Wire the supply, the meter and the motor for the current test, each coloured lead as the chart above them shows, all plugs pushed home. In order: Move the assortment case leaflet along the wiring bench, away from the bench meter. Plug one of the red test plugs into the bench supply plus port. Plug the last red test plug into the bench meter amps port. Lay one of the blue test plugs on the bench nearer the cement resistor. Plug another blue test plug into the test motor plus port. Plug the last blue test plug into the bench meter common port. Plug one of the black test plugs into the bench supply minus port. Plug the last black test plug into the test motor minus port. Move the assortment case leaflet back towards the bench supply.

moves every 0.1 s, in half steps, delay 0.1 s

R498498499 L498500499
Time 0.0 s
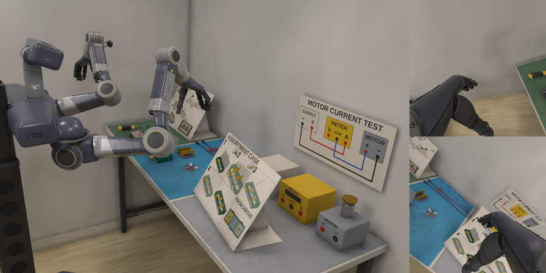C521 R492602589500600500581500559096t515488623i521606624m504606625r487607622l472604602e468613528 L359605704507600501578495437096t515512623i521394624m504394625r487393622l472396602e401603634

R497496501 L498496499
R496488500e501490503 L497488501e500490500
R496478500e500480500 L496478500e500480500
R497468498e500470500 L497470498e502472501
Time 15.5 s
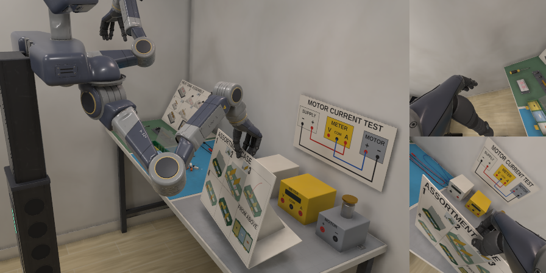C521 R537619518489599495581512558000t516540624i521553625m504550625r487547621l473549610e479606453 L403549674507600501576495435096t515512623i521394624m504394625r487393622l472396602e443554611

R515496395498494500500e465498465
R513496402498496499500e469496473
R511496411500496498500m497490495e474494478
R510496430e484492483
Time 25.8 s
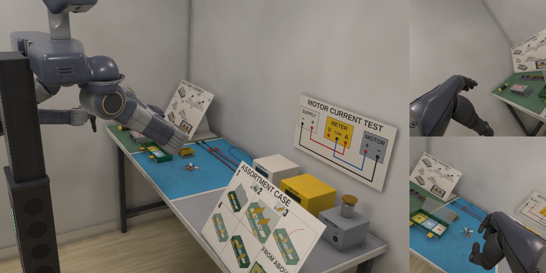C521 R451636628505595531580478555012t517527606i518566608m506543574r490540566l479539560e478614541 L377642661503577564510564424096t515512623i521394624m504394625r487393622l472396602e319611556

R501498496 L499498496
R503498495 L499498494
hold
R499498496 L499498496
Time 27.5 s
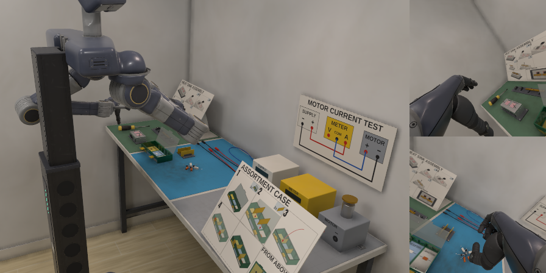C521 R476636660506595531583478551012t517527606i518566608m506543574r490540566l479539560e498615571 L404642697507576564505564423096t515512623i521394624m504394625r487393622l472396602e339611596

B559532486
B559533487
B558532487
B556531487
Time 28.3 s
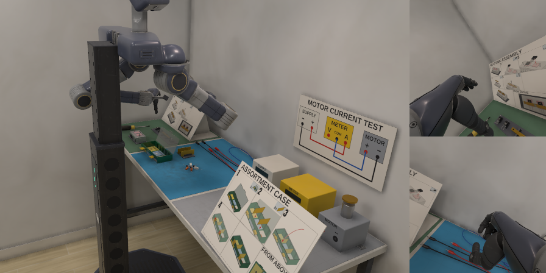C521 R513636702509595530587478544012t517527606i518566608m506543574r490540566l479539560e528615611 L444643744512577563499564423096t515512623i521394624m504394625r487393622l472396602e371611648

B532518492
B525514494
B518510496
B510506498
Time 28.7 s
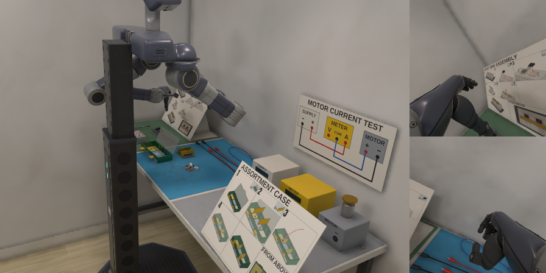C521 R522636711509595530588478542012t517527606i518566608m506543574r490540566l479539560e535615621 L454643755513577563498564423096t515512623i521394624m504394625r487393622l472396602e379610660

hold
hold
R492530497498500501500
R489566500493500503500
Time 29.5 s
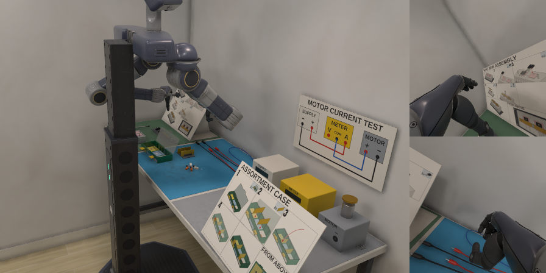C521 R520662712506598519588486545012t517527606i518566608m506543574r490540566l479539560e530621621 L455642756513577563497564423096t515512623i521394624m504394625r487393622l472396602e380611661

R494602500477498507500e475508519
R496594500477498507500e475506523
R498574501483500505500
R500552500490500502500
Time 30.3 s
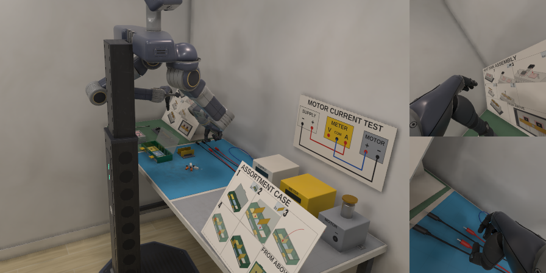C521 R519686712500600500588499547012t517527606i518566608m506543574r490540566l479539560e524623627 L455642756513577563498564423096t515512623i521394624m504394625r487393622l472396602e380611661

hold
hold
R499500498
R498500501
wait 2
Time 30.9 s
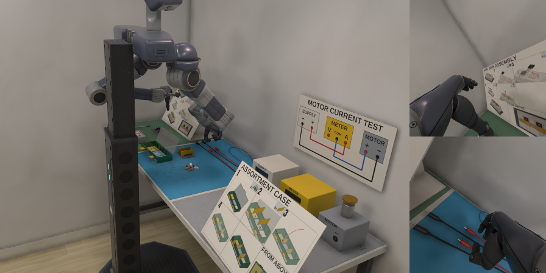C521 R519687713500600501588499547012t517527606i518566608m506543574r490540566l479539560e523622627 L455642756513577563498564423096t515512623i521394624m504394625r487393622l472396602e380611661

hold
R497520493498500501500t500501500i500498499
R492542490t501506498i501494497m500500498r500500498l500500498
R490546491t500502499i500498499m500500499r500500499l500500499
R492536492t501506498i501494498m500500498r500500498l500500498
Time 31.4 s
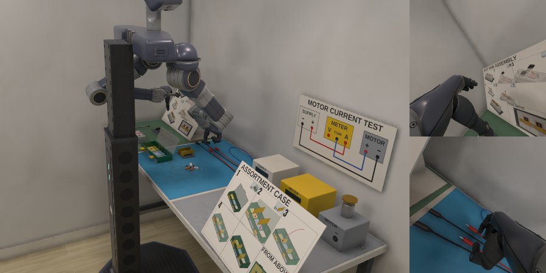C521 R518693711500600499589500547008t517530605i518563606m507543573r490540565l478539559e521624627 L455642756513577563498564423096t515512623i521394624m504394625r487393622l472396602e380611661

R495520493t500499501i500500501m500500501r500500501l500500501
Rt501503499i501496499m500500499r500500499l501500499
Rt500498502i499503502m500500502r500500501l501500501
Rr500500501
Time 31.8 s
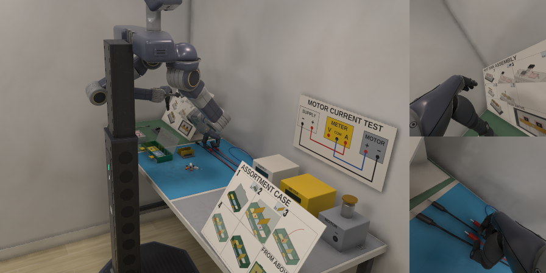C521 R517697711500600500588500547004t518532605i519560606m507543573r490540565l479539558e520625627 L455642756513577563498564423096t515512623i521394624m504394625r487393622l472396602e380611661

Rl500500501
R499502498t500499500
R499508498
R499510498
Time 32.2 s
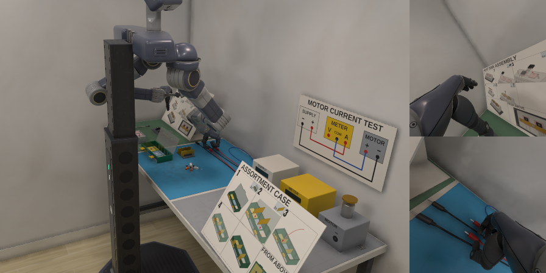C521 R517697711500600500588500547007t518531606i518563608m507543575r490540566l479539559e519625627 L455642756513577563498564423096t515512623i521394624m504394625r487393622l472396602e380611661

R499508498
R498506496e503496501
R498506496
R497506497
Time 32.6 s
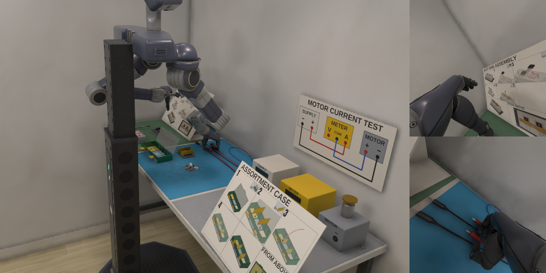C521 R517699711500600500588500547007t518531606i518563608m507543575r490540566l479539559e519625627 L455642756513577563498564423096t515512623i521394624m504394625r487393622l472396602e380611661

R493506494
R495506493
R496506495
R496508495
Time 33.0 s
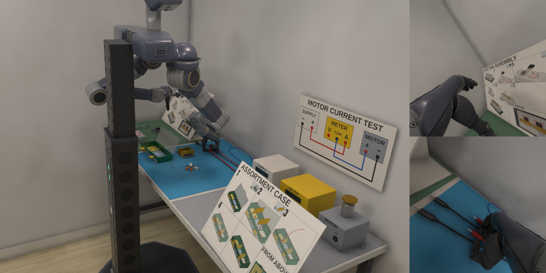C521 R516700710500600500588500547007t518531605i518564608m507543575r490540566l479539559e519625627 L455642756513577563498564423096t515512623i521394624m504394625r487393622l472396602e380611661

R499498498
Rt499498502
hold
Rt500499501
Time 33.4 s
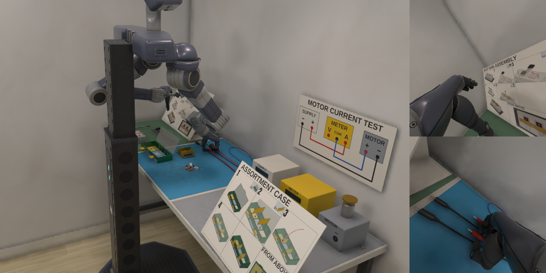C521 R516700711500600500588500547007t517531606i518564608m507543575r490540566l479539559e519625627 L455642756513577563498564423096t515512623i521394624m504394625r487393622l472396602e380611661

hold
hold
R498502496t500498501
hold
R498502496
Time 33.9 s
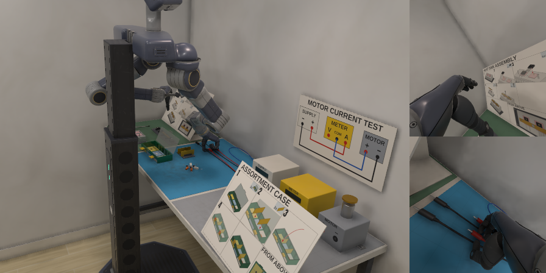C521 R516700711500600500588500547007t518531606i518564608m507543575r490540566l479539559e519625627 L455642756513577563498564423096t515512623i521394624m504394625r487393622l472396602e380611661

Rt500498502
hold
hold
R498504496
R498506496t500497502
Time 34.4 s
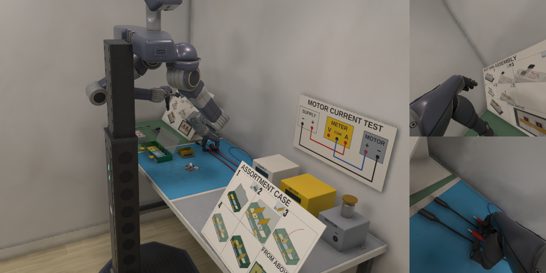C521 R516700711500600500588500547007t518531606i518564608m507543575r490540566l479539559e519625627 L455642756513577563498564423096t515512623i521394624m504394625r487393622l472396602e380611661

hold
hold
Rt500503501i501495500
hold
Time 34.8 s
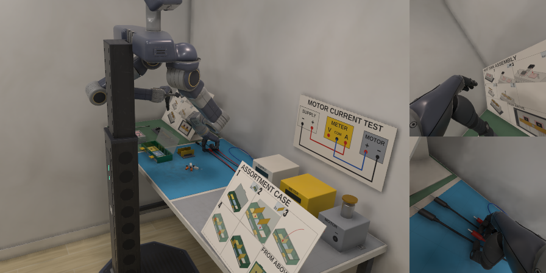C521 R516700711500600500588500547007t517531606i518563608m507543575r490540566l479539559e519625627 L454642756513577563498564423096t515512623i521394624m504394625r487393622l472396602e380611661

Rt500503501i501495500
Rt500498501i500495500
Ri500495500
Ri500495500
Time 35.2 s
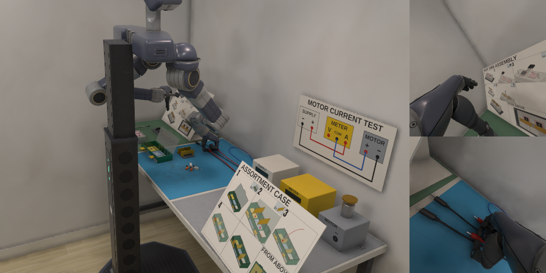C521 R516700710500600500588500547003t517532606i518557608m507543575r490540566l479539559e519625627 L454642756513577563498564423096t515512623i521394624m504394625r487393622l472396602e380611661

Rt501502499i501496498m500500499
Rt501512495i502489493m500500497r500500498l500500498
Rt502520490i504483487r500500497
Rt503521489i505481486m500500497r500500497l501500497
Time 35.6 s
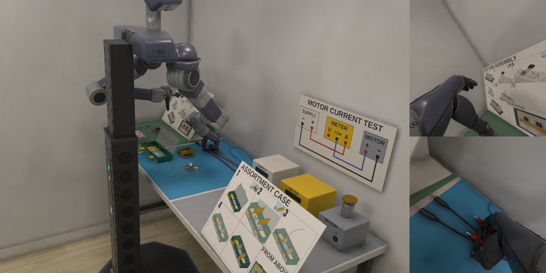C521 R516701710500600500588500547000t518534605i519555608m507543572r490540564l479539558e519625627 L454642756513577563498564423096t515512623i521394624m504394625r487393622l472396602e380611661

Rt503521488i505480485m500500497r500500497
Rm500500497r500500497l501501497
Rm500500497r500500497
Ri505479485m500500497r500500497l500500498
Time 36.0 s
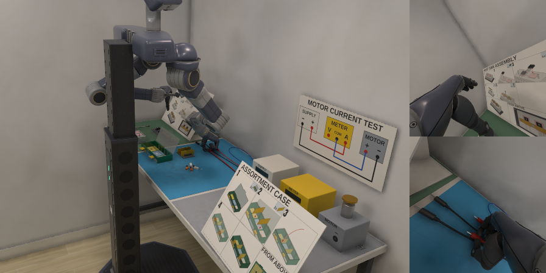C521 R516700710500600500588500547000t518535605i519555608m507543569r490540561l479540555e519625627 L454642755513577563498564423096t515512623i521394624m504394625r487393622l472396602e380611661

Rt503521488m500500497r500501497l500500498
Re493508494
Rt503521487m500500497r500501498l500501498e481520486
Re473526481
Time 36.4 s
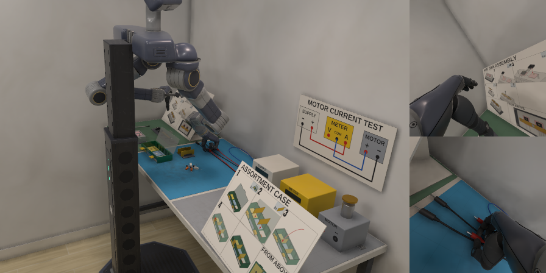C521 R516700710500600500588500547000t518535606i519555608m507544565r490541558l479540552e517628626 L454642756513577563498564423096t515512623i521394624m504394625r487393622l472396602e380611661

R499506498500500500500e469526483
Rm500501499r499501499l500501499e467524484
Re468522485
Re466522486
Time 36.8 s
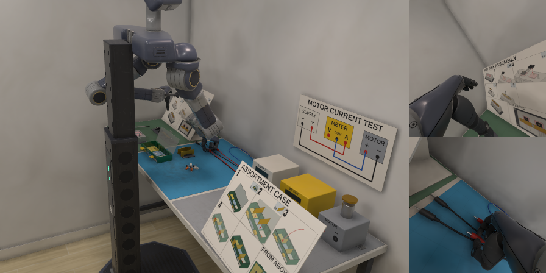C521 R516700710500600500588500547000t518535605i519555608m507544563r490542556l478541551e510633622 L454642755513576563498564423096t515512623i521394624m504394625r487393622l472396602e380611661

Ri505478484r500502499e465520489
Re466516491
Re466514491
Re466512492
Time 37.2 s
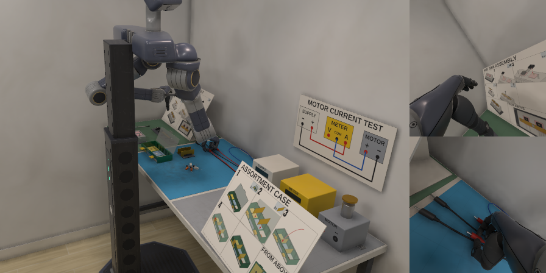C521 R516700710500600500588500547000t518535606i519555609m507544563r490543556l478542551e503637620 L454642755513576563498564423096t515512623i521394624m504394625r487393622l472396602e380611661

Re470510495
R501506497
hold
hold
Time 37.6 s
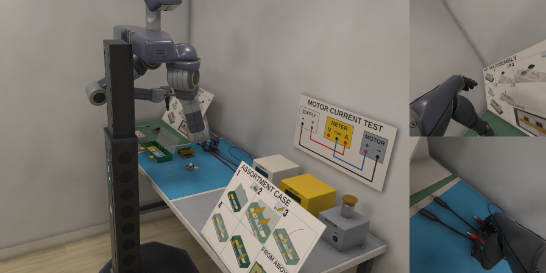C521 R516700710500600500588500547000t518535606i519555609m507544563r490543556l478542551e499638620 L454642755513576563498564423096t515512623i521394624m504394625r487393622l472396602e380611661

R503472486
R505440472500504500500
R515424448506514498500
R520424420510524498500
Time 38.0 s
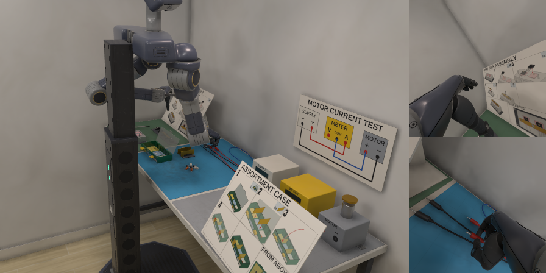C521 R517690705500600502591499542000t518535606i519555609m507544563r490543556l478542551e498641613 L455642756513577563498564423096t515512623i521394624m504394625r487393622l472396602e380611661

R524436399514532496500
R527450389517536495500
R529462384521540493500
R530470381523542493500
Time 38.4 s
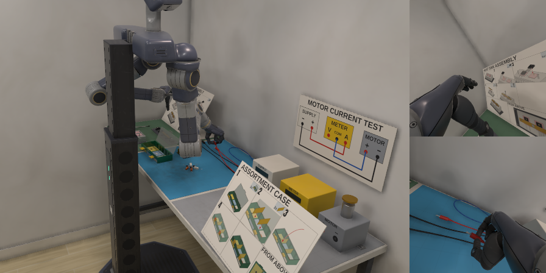C521 R523678681505599515598492517000t518535606i519555609m507544563r490543556l478542551e489646592 L454642755513577563498564423096t515512623i521394624m504394625r487393622l472396602e380611661

R529476379521542493500
R529482379518544492500
R530486381517546493500
R530490381513546495500
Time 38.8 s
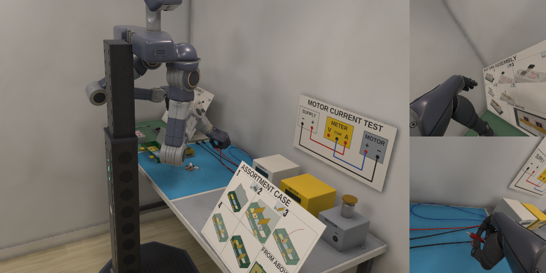C521 R530674656517595526598488482000t518535606i519555609m507544563r490543556l478542551e473643573 L454642755513576563498564423096t515512623i521394624m504394625r487393622l472396602e380611661

R530496381506546498500
R532500385499546503500
R532504386492544508500
R532508386489544511500
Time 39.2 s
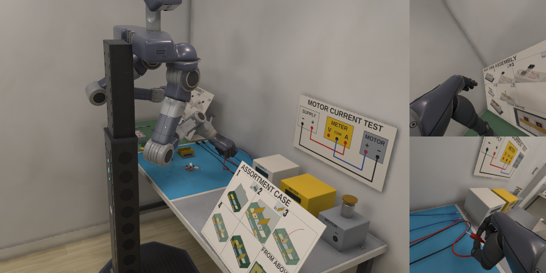C521 R537673629523595519586489450000t518535606i519555609m507544563r490543556l478542551e462639566 L454642755513576563498564423096t515512623i521394624m504394625r487393622l472396602e380611661

R532512386489544515500
R535516388488542518500
R533526388491540519500
R532534391493538520500
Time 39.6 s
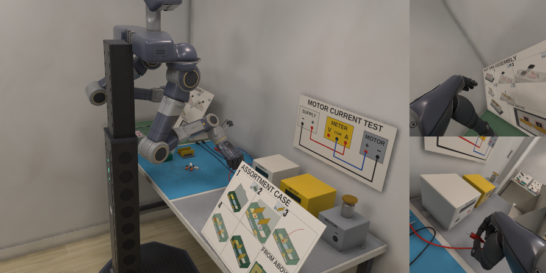C521 R544678603514599506567495425000t518535606i519555609m507544563r490543556l478542551e458639571 L454642755513576563498564423096t515512623i521394624m504394625r487393622l472396602e380611661

R530544402496534517500
R524552418498530512500
R515554444499522507500
R507548471499516503500
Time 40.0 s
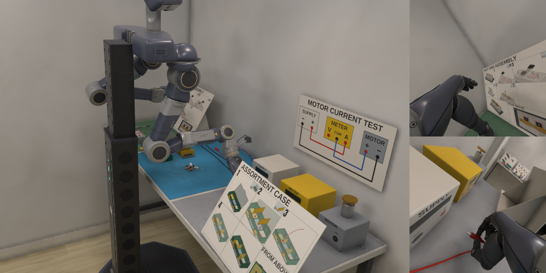C521 R549689585504600502548500412000t518535606i519555609m507544563r490543556l478542551e460641578 L455642755513576563498564423096t515512623i521394624m504394625r487393622l472396602e380611661

R502528490
R499508498500502500500
hold
hold
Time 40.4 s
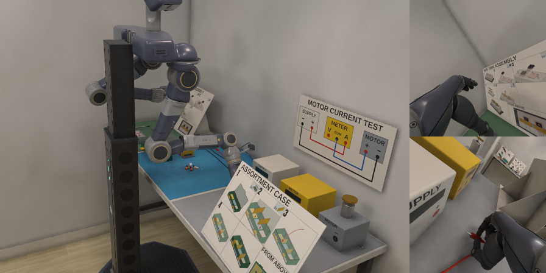C521 R549692584504600502545500411000t518535606i519555609m507544563r490543556l478542551e461642579 L454642755513576563498564423096t515512623i521394624m504394625r487393622l472396602e380611661

R500514500497500503500
R500528500496500506500
R502528499496500506500
R500520500
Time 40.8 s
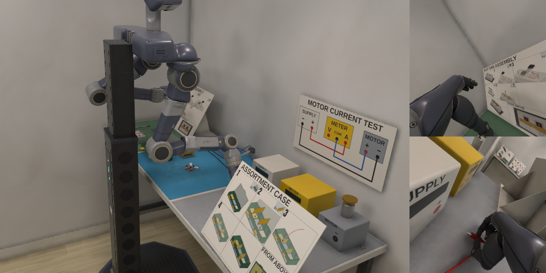C521 R549697584501600500545500411000t518535606i519555609m507544563r490543556l478542551e463642580 L454642755513576563498564423096t515512623i521394624m504394625r487393622l472396602e380611661

R500512500
R500508500
R499506498
R499504498
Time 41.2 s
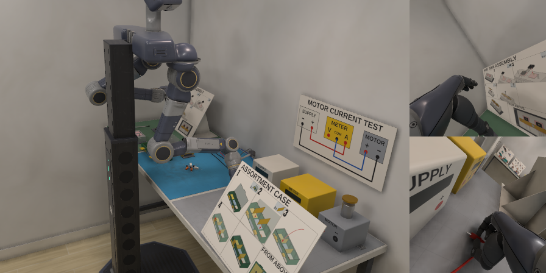C521 R550699584500600500545500411000t518535606i519555609m507544563r490543556l478542551e463642580 L454642755513576563498564423096t515512623i521394624m504394625r487393622l472396602e380611661

hold
hold
hold
R498500501t501512494i502488493
Rt500500499i500499500
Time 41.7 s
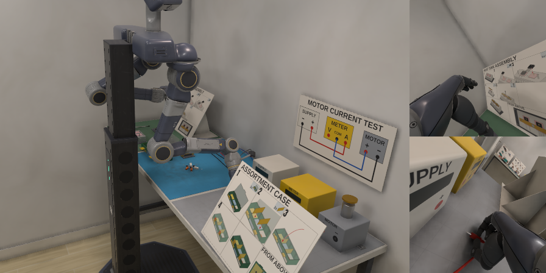C521 R549699584500600500545500411000t518535606i519555609m507544563r490543556l478542551e463642580 L454642755513576563498564423096t515512623i521394624m504394625r487393622l472396602e380611661

R500500500t500498500i499501500
Rt500497500i499503500
Rt500496500i500503499
Rt500494501i499509499m500499503r500499502l500499501
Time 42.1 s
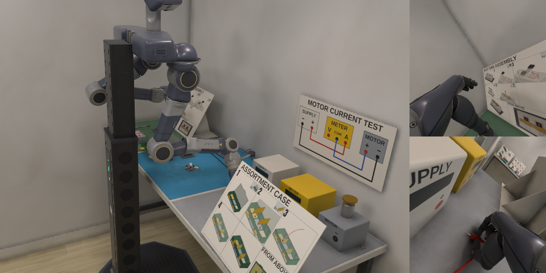C521 R549699584500600500545500411003t518532606i518557609m507544563r490543556l478542551e463642580 L454642755513576563498564423096t515512623i521394624m504394625r487393622l472396602e380611661

Rt500495500i499507499m500500506r500496504l501497503
Rt500499500i499504499m500499507r500499505l501498505
R500502500t500502500m499500506r500499503
Rt500503500m499500505r500501504l500500502
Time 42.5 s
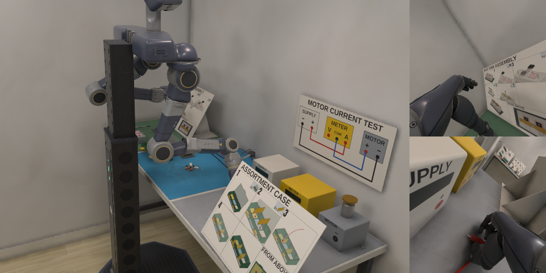C521 R549700584500600500545500411011t518528606i518564608m507543570r490541560l479539555e463642580 L454642755513576563498564423096t515512623i521394624m504394625r487393622l472396602e380611661

R500502500l500500502
R500504500m500500502r500500503
R500504500l500500502
R499504498r500500502
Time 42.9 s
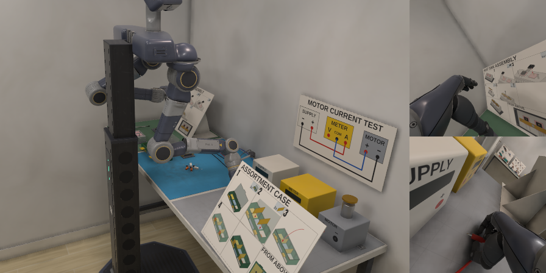C521 R549700584500600500545500411008t518530606i518564608m506543573r490541564l478539557e463642580 L454642755513576563498564423096t515512623i521394624m504394625r487393622l472396602e380611661

Rr500500502l500500502
Rr500499501
Rm500500501r500499501
Ri500499500
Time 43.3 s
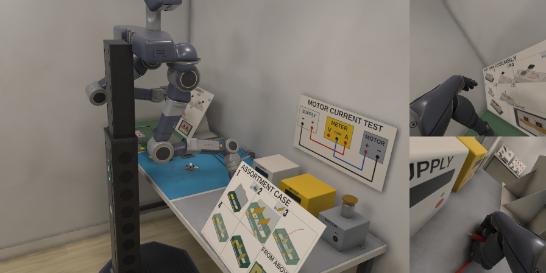C521 R549701584501600500545500411008t518530606i518564608m506543574r490541566l478539559e463642580 L454642755513576563498564423096t515512623i521394624m504394625r487393622l472396602e380611661

hold
hold
hold
R498502501
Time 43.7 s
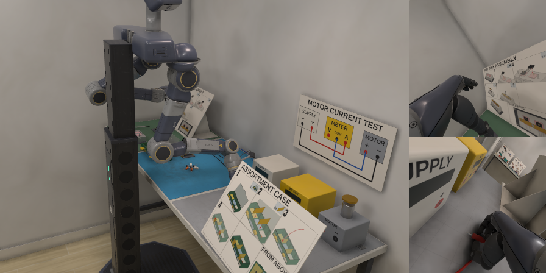C521 R549701584500600500545500411008t518530606i518564608m506543574r490540566l478539559e463642580 L454642755513576563498564423096t515512623i521394624m504394625r487393622l472396602e380611661

Rm500501500
hold
R500502500
hold
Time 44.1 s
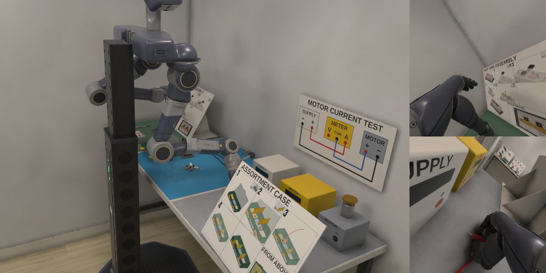C521 R549701584501600500545499411008t518530606i518563607m506544574r490540566l478539559e463642580 L454642755513576563498564423096t515512623i521394624m504394625r487393622l472396602e380611661

hold
R497498497501506502500
R494496496501512502500
R493498494500516500500
R492498492499516498500
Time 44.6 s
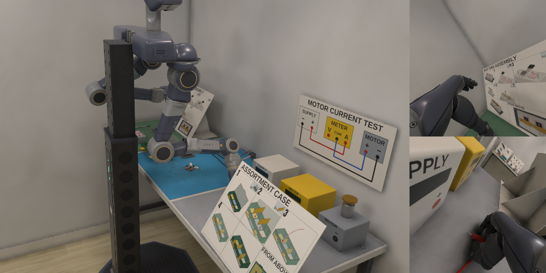C521 R548700583500600500539500408008t518530606i518564608m506544574r490540566l478539559e464643581 L455642755513576563498564423096t515512623i521394624m504394625r487393622l472396602e380611661

R492498492500516500500
R495500493500514500500
R496504495
R499504498
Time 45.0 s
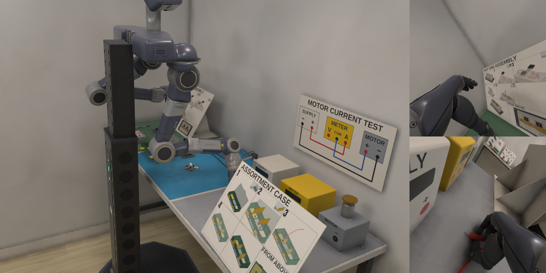C521 R547701582500600500529500404008t518530606i518564608m506544574r490540566l478539559e465643581 L454642755513576563498564423096t515512623i521394624m504394625r487393622l472396602e380611661

hold
hold
hold
Rt500505500i501495500
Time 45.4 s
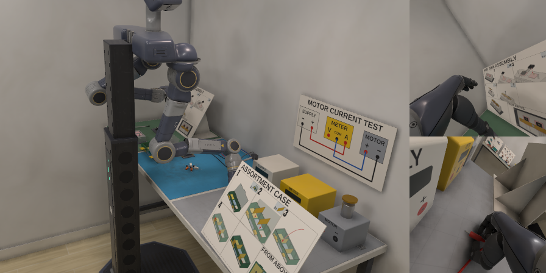C521 R547701582500600500529500404008t518530606i518563607m506544574r490540566l478539559e465643581 L454642755513576563498564423096t515512623i521394624m504394625r487393622l472396602e380611661

hold
hold
Rt500498500i500495501
hold
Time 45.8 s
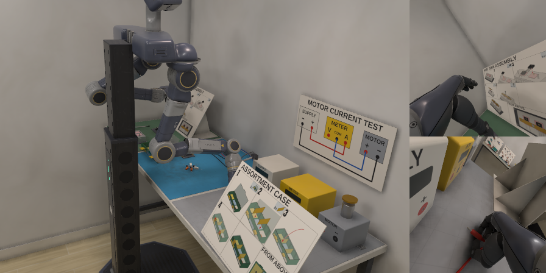C521 R547701582500600500529500404002t518534607i519558608m506544574r490540566l478539559e465643581 L454642755513576563498564423096t515512623i521394624m504394625r487393622l472396602e380611661

Ri500495500
Ri501495500
Ri501495500
R498502501i500498500
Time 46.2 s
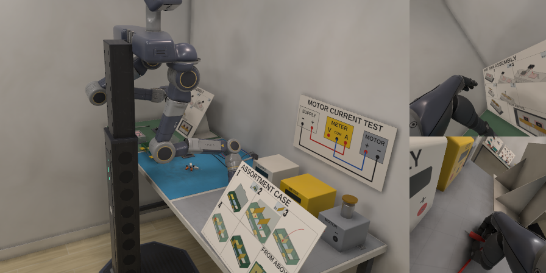C521 R547701582500600500529499404002t518531607i519553608m506544574r490540566l478539559e465643581 L454642755513576563498564423096t515512623i521394624m504394625r487393622l472396602e380611661

Rt501510496i501493495m500500499r500500499l501500499
Rt502518491i503486490m500500497r500500497l501500497
Rt503523486i505481485
Rt502518490i503485490m500500497r500500497l501500497
